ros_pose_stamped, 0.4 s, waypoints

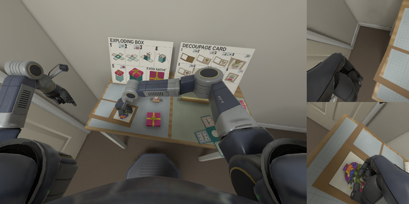R 407 168 10, -5 -18 -98, 26 95 -19, 8, tips 18 31 106, 18 63 108, 6 44 74, -10 40 66, -22 39 60. L 408 441 101, -37 -38 -85, -60 -60 53, 0, tips 21 -44 80, 17 -47 124, 6 -44 74, -10 -40 66, -22 -38 60. Base. Head 0 56. Camera 104 3 579, 56 0 -83, 0 -100 0
right_pose: {position: {x: 0.4075, y: 0.1682, z: 0.0095}, orientation: {x: -0.135, y: -0.986, z: 0.092, w: 0.014}}
right_gripper: {position: 0.0076}
right_thumb: {thumb_x: 0.0175, thumb_y: 0.0306, thumb_z: 0.1063}
right_index: {index_x: 0.0179, index_y: 0.0627, index_z: 0.1079}
right_middle: {middle_x: 0.0064, middle_y: 0.0435, middle_z: 0.0739}
right_ring: {ring_x: -0.0098, ring_y: 0.0404, ring_z: 0.0662}
right_little: {little_x: -0.0216, little_y: 0.0391, little_z: 0.0596}
left_pose: {position: {x: 0.4079, y: 0.4415, z: 0.1005}, orientation: {x: 0.888, y: -0.369, z: -0.102, w: 0.256}}
left_gripper: {position: 0.0000}
left_thumb: {thumb_x: 0.0212, thumb_y: -0.0442, thumb_z: 0.0803}
left_index: {index_x: 0.0173, index_y: -0.0469, index_z: 0.1242}
left_middle: {middle_x: 0.0061, middle_y: -0.0436, middle_z: 0.0741}
left_ring: {ring_x: -0.0098, ring_y: -0.0403, ring_z: 0.0662}
left_little: {little_x: -0.0223, little_y: -0.0383, little_z: 0.0603}
base: {forward: 0.0000, left: 0.0000, turn_left: 0.000}
head: {pan: 0.000, tilt: 0.977}

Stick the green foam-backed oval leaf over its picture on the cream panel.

right_pose: {position: {x: 0.4065, y: 0.1676, z: 0.0027}, orientation: {x: -0.135, y: -0.986, z: 0.093, w: 0.015}}
right_gripper: {position: 0.0083}
right_thumb: {thumb_x: 0.0175, thumb_y: 0.0305, thumb_z: 0.1063}
right_index: {index_x: 0.0177, index_y: 0.0624, index_z: 0.1080}
right_middle: {middle_x: 0.0063, middle_y: 0.0436, middle_z: 0.0735}
right_ring: {ring_x: -0.0098, ring_y: 0.0404, ring_z: 0.0663}
right_little: {little_x: -0.0214, little_y: 0.0391, little_z: 0.0596}
left_pose: {position: {x: 0.4080, y: 0.4403, z: 0.1011}, orientation: {x: 0.887, y: -0.370, z: -0.103, w: 0.256}}
left_thumb: {thumb_x: 0.0208, thumb_y: -0.0438, thumb_z: 0.0805}
left_index: {index_x: 0.0169, index_y: -0.0485, index_z: 0.1250}
left_middle: {middle_x: 0.0061, middle_y: -0.0437, middle_z: 0.0740}
left_ring: {ring_x: -0.0098, ring_y: -0.0398, ring_z: 0.0662}
left_little: {little_x: -0.0222, little_y: -0.0383, little_z: 0.0602}
